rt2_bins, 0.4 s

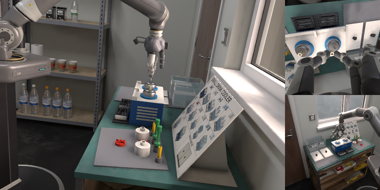R 583 396 221, -4 13 -99, -24 96 14, 9, tips 0 -19 175, 30 105 172, 0 14 178, -30 100 174. Base. Camera 1107 -781 507, -41 86 -31, 88 46 11

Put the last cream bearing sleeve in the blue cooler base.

0 123 138 123 128 128 128 255 128 128 128 128 128 128 128 128 128 128 128 128 128 128 128
